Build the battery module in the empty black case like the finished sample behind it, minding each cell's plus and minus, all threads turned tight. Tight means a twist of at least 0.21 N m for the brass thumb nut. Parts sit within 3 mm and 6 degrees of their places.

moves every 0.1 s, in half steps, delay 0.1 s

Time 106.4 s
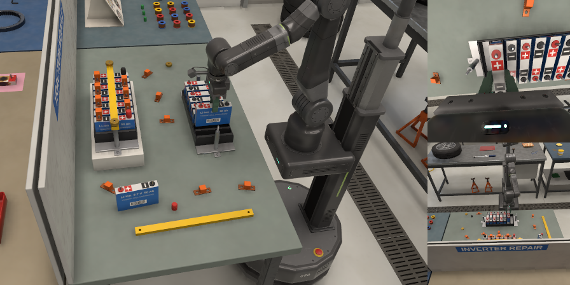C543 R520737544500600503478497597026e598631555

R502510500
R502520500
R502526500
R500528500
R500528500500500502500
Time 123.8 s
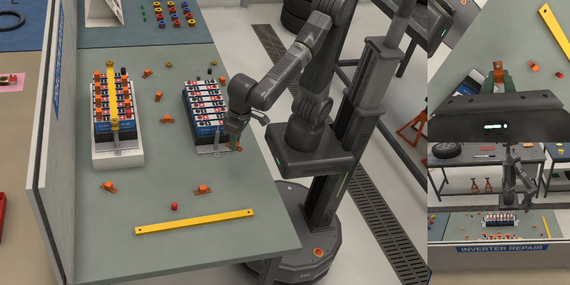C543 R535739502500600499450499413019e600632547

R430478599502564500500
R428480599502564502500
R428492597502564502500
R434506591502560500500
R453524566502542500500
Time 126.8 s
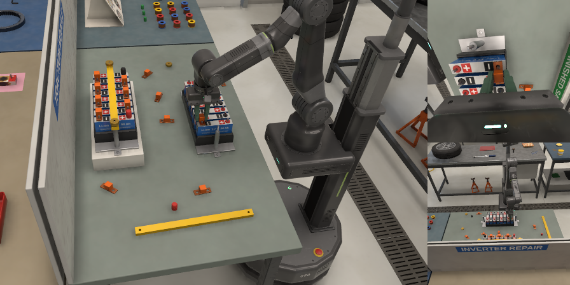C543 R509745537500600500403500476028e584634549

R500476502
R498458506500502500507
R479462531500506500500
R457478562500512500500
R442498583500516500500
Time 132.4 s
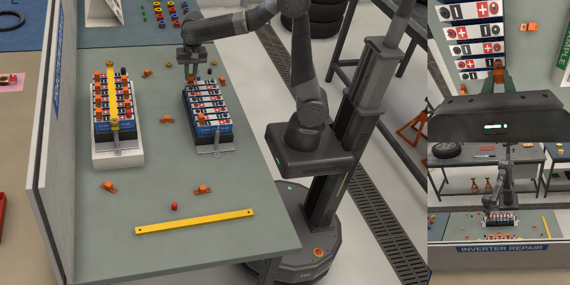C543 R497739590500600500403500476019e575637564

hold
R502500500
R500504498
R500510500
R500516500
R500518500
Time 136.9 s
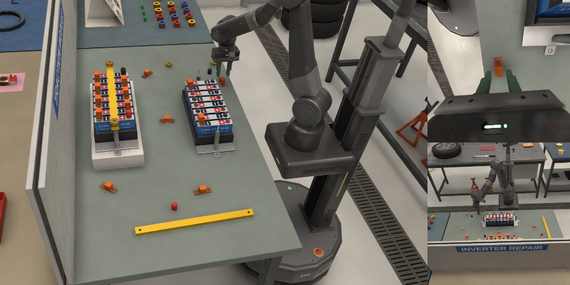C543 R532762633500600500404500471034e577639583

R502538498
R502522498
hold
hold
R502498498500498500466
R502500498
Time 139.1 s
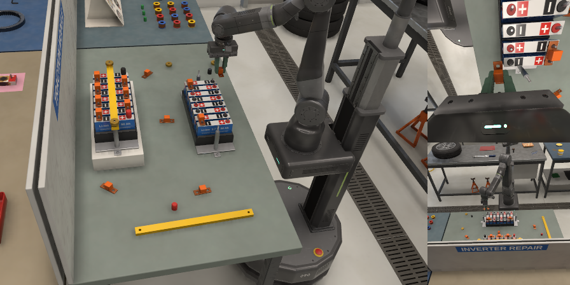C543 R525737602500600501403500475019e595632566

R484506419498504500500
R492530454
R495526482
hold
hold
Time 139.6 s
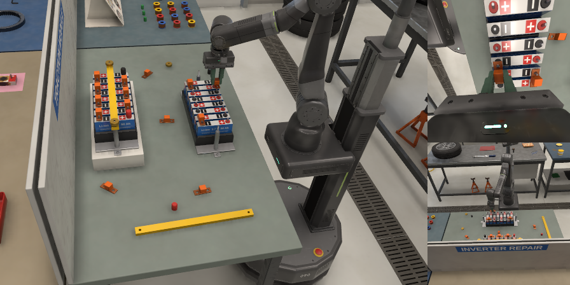C543 R522740587500600500403500477019e596631562

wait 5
R500506500
R500512500502500500500
R502516500
R502516500
R500518500
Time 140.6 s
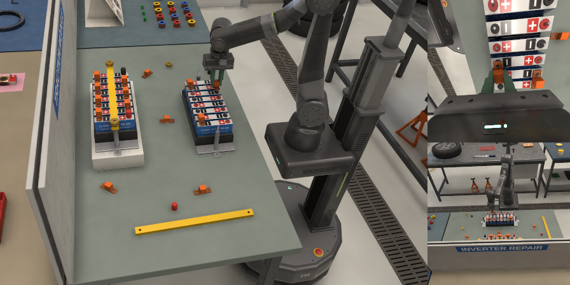C543 R522742587500600501403500477019e595632562

R500518500
hold
R502502500
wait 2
R502502498500500498510
R502502498500500498508
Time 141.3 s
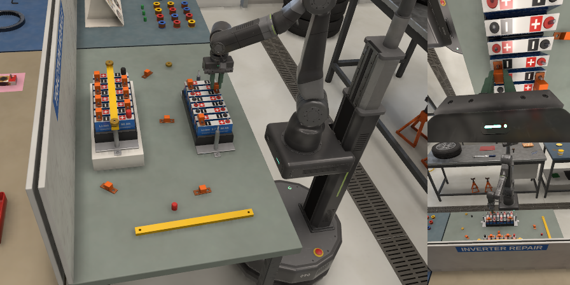C543 R522745587500600501403500477019e593632562

hold
hold
hold
hold
R502486500
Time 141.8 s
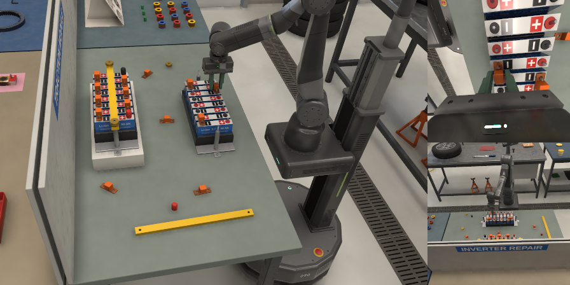C543 R522746587501600501403501477027e592632562

R502464500
R499460522500504502506
R497478562500514502500
R494502592500522500500
R493522604500524500500
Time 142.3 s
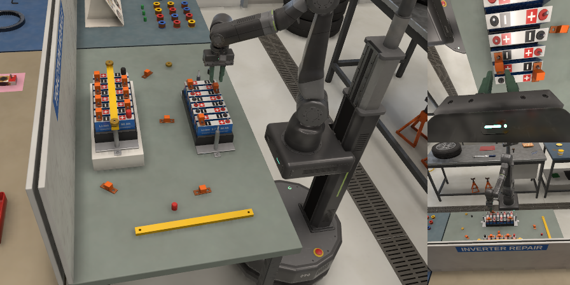C543 R522739593500600500402500482027e594632563

R493532606500524500500
R495536608500524500500
R493536608502526500500
R493536606502526500500
R495536606502524500500
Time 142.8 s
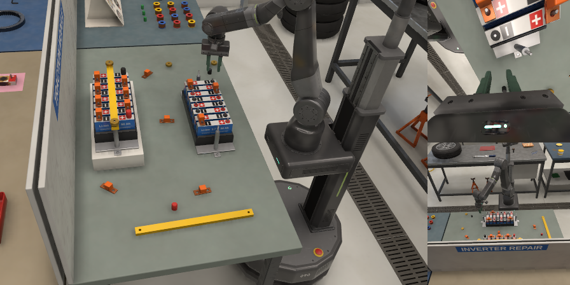C543 R519747622500600500400500505033e580636576

R495538606502524500500
R494540588500522500500
R497540560500516500500
R499530532502508500500
R501514512
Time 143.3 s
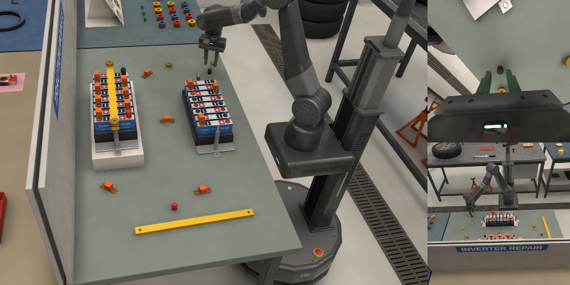C543 R518758647500600499403501525033e568645592

hold
R502498498
hold
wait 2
R502498496
hold
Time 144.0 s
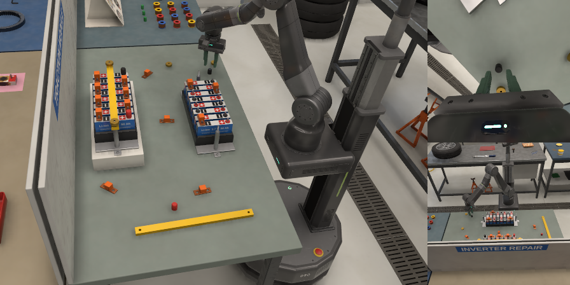C543 R517760649500600500403500526033e567646593

R502496498
hold
hold
R502518498
R502536498
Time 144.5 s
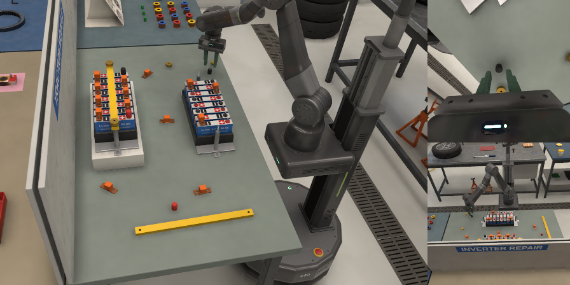C543 R517760649500600500403500526033e567646593

R500544500
R500536500500500502500
R502520498
hold
R502500498
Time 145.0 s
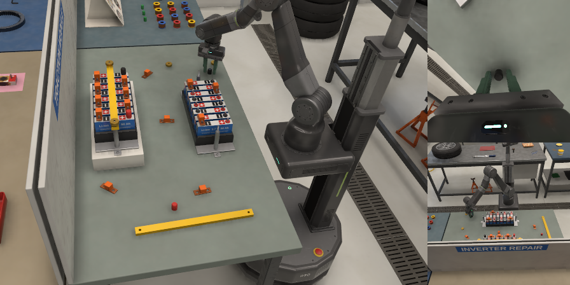C543 R518769649500600500403500526033e563649596

R502498498500500500467
hold
R502498500
R500500500
hold
hold
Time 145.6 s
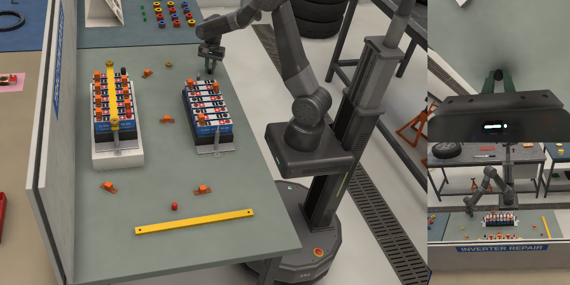C543 R517769649500600500403500526018e563649596

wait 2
R502474496
R502448490
R502428464
R503422436500502500500
R504428410
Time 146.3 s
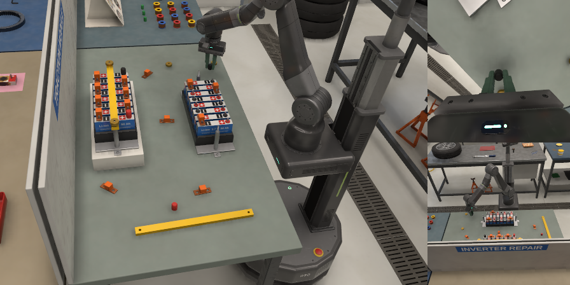C543 R517760646500600500403500526018e568645591

R505440398500502500500
R505450392
R505454390498502500500
R505456390498502498500
R505462394498502498500
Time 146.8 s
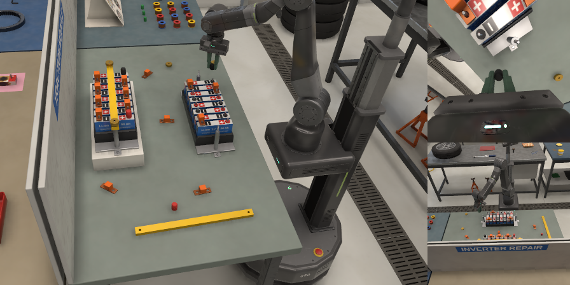C543 R519744619499600501404499528018e583635573

R502482418498502500500
R502502448
R501506476
R500502492500500500500
hold
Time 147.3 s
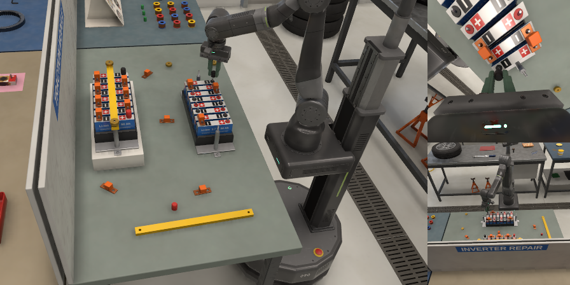C543 R519740600500600500404500529018e590633566

hold
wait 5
R500506500
R500510500
R500514500
R502516498
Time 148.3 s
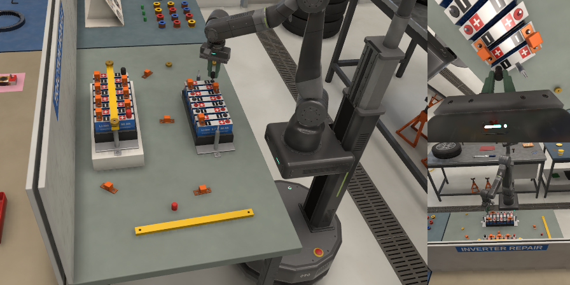C543 R519741600500600500404500529018e589633566

R502520498
R502518500
R502510500
hold
hold
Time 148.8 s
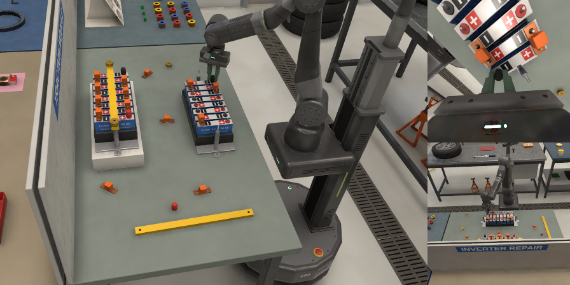C543 R519745600500600500404500529018e587633566

hold
R502502498500502500510
R502502498500502500509
hold
hold
hold
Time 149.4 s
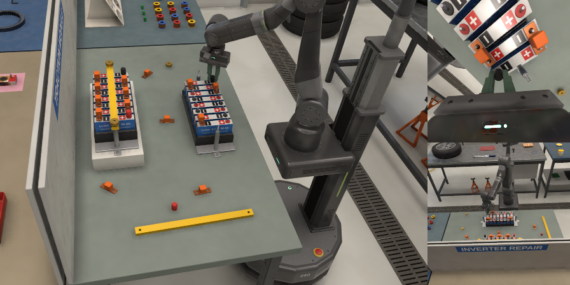C543 R519745600500600500405500530021e587633566

R500500500
R500486500
R500466500
R486450507500500500507
R461446522500504500500
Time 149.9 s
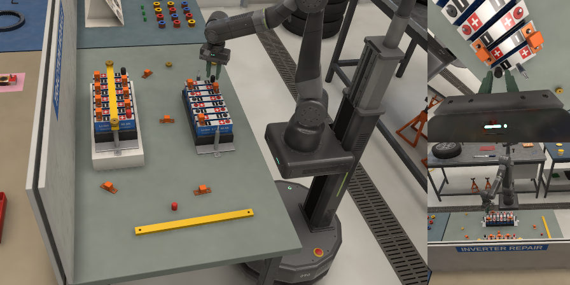C543 R519741600500600500405500530027e589633566

R433464535500506500500
R416492546500508500500
R406514550500510500500
R406524550500510500500
R406526550500510500500
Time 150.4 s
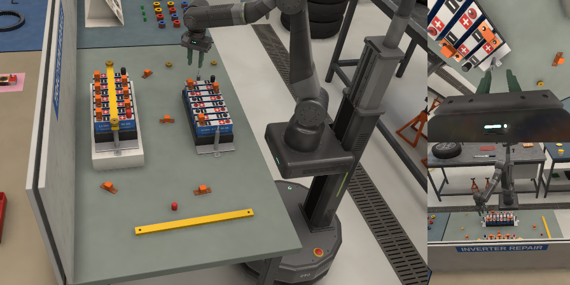C543 R498737611500600500407501537034e575638571

R406526550500510502500
R408526550502508502500
R408526548502508502500
R408528548500510502500
R408528548500510502500
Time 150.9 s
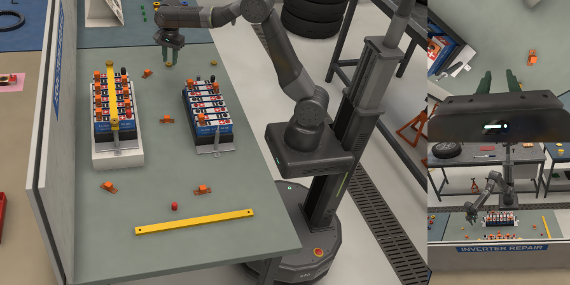C543 R472744625500600500410500545034e550653581

R412532548502510500500
R416542546502508500500
R433550535500506502500
R461552522500504502500
R484536509
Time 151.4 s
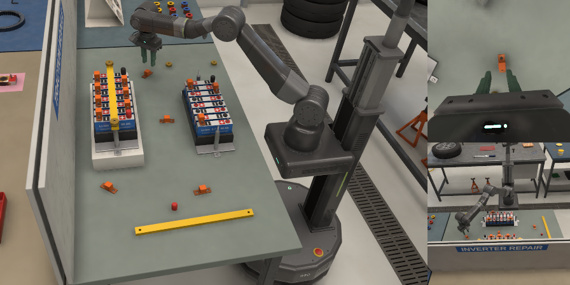C543 R450756637501600500414501551034e529677590

R496514500
R500500498
hold
hold
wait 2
R504496498
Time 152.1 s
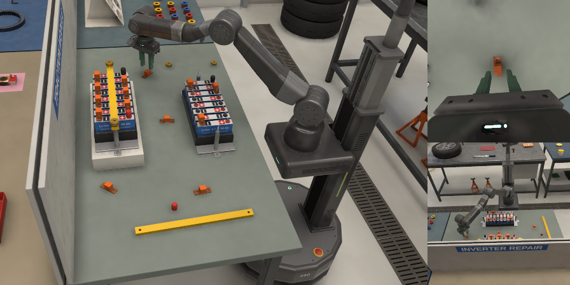C543 R448760638500600500414500551034e526682592

hold
R504496498
hold
hold
R502516496
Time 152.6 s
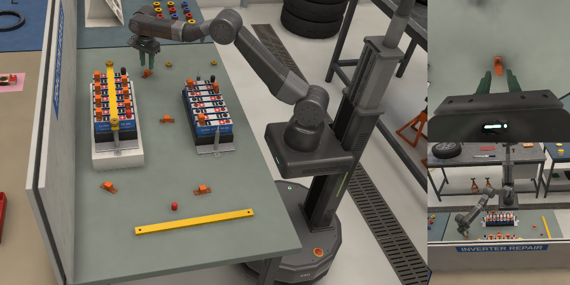C543 R449760637500600500414500551034e527681591

R504534496500500502500
R504542496
R502536498
R502522498
hold
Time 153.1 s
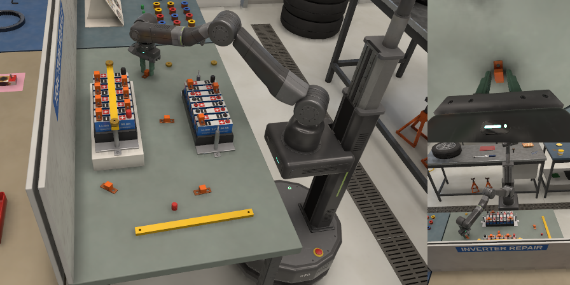C543 R449769637500600500414500551034e526683592

hold
R502498500500500500466
hold
hold
hold
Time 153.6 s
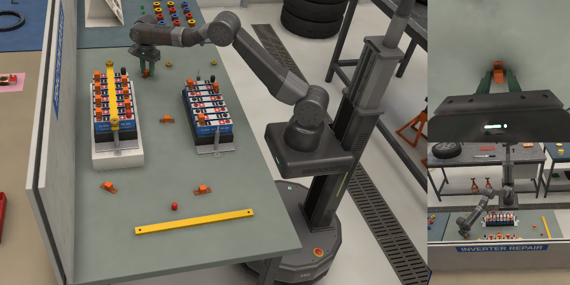C543 R449769637500600500414500551034e525683592

hold
hold
hold
hold
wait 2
R504474498
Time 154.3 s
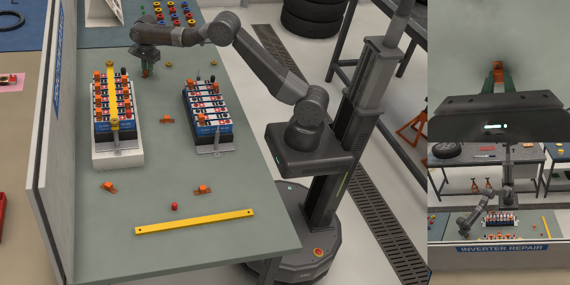C543 R449769637500600500414500551019e525683592

R506448494500498500500
R517422477500492500500
R532414459500488500500
R549418440500482500500
R563434425500476500500
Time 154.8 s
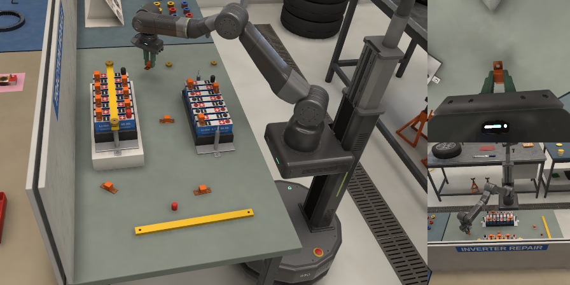C543 R453753631500600500411500545019e531673588

R568450415500472500500
R572462413500470500500
R572470411500470500500
R572470411500470498500
R574470411500470498500
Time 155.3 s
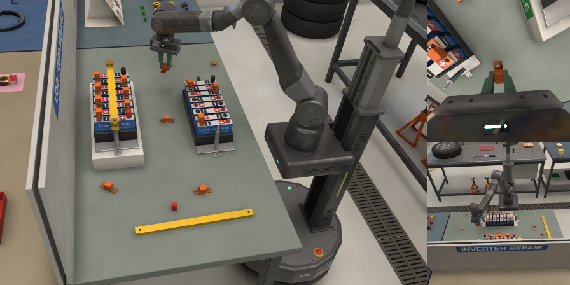C543 R472741608499600500402499520019e550651575

R574472409500472500500
R574472409500472500500
R572474411500470498500
R572486413498470498500
R568500417498472500500
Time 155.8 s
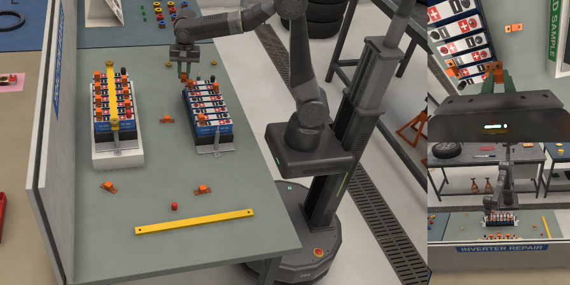C543 R492735584500600501400500492019e572638563

R547518442500482500500
R525530469500490500500
R508524490
R502508498
R502500500
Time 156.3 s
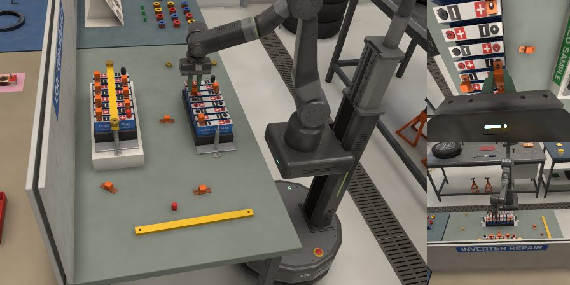C543 R501739573500600500402500479019e581635559

hold
hold
hold
R500500502
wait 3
R502504500
R502510500500498498500
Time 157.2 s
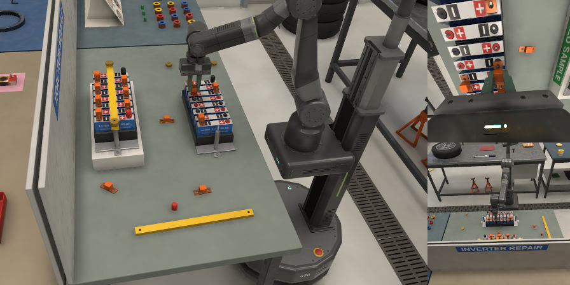C543 R501740573499600500402499480019e580635559

R502516500
R500518500
R502518500
R502516500
R502510500
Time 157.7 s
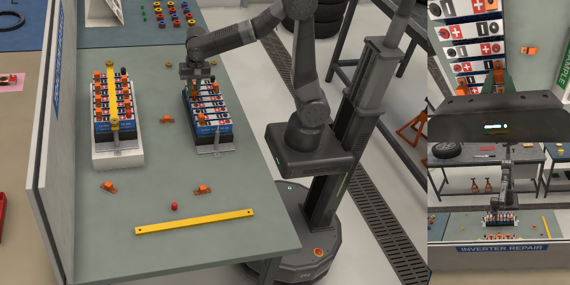C543 R501745573501600500402501479019e577636559

hold
hold
R502502500500500500510
R502502500500500500508
hold
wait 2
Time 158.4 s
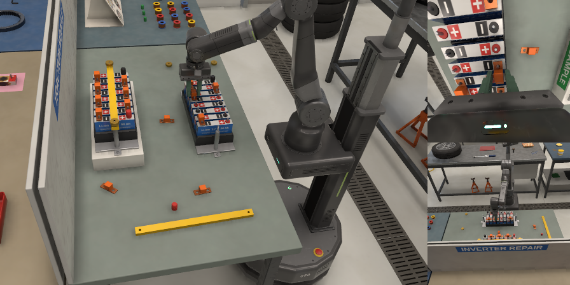C543 R501745573500600500402500479028e577636559

hold
R502486498
R502464498
R494452496500516500507
R480456491500542500500
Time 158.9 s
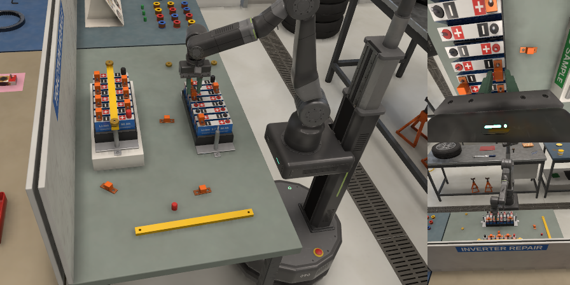C543 R500741573500600500402500480027e579636559

R467476483500566500500
R461500480500580500500
R457520478500586500500
R457530478500588500500
R457534478500588500500
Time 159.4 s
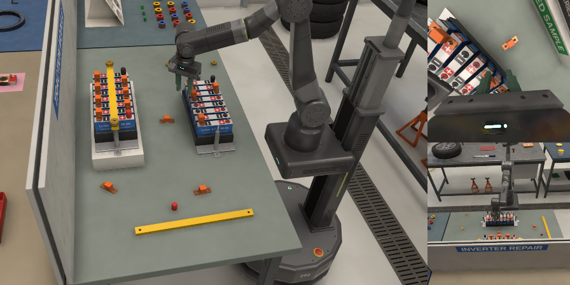C543 R490739568500600500411500546034e573638557

R457538478500588502500
R459546478500586502500
R459554478500586502500
R467558483500572500500
R479556489500546500500
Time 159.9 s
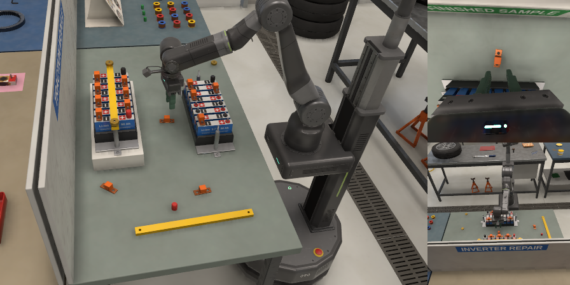C543 R478752562500600500473500596034e559645554

R492542494500522502500
R498518498500508502500
R502502500
hold
hold
R502518500498498500500
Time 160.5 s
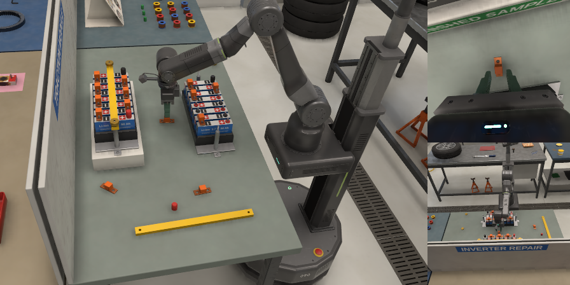C543 R476760561500600500488500599034e553649553

R504536500
R502542500
R502536500
R502522500
hold
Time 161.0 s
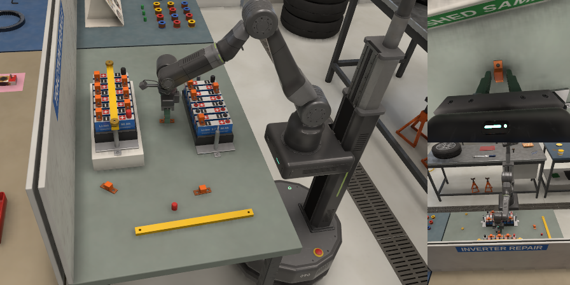C543 R476768561500600500487500599034e548652553

hold
R502498500500500500466
hold
hold
hold
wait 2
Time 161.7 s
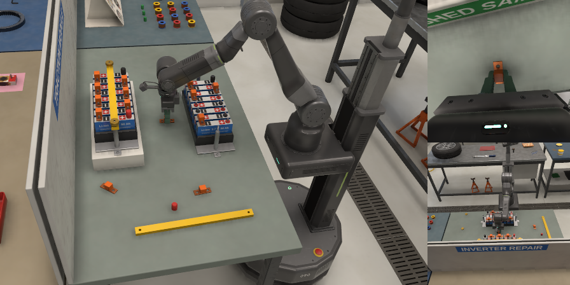C543 R477769561500600500487500599019e548652553

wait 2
R502476500
R504448500500504500500
R514420497500516500500
R524406495500532500500
R538408492500554500500
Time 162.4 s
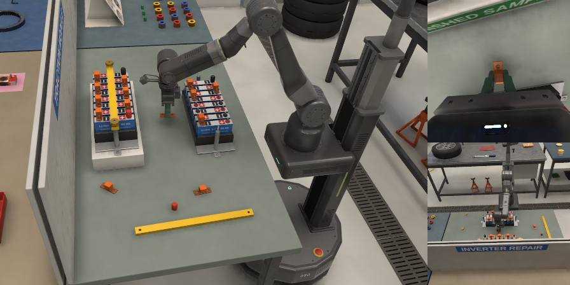C543 R478759561500600500493500600019e554648553

R550424490500572500500
R556444488500580498500
R556460488500582498500
R556472490500582498500
R556478490500582500500
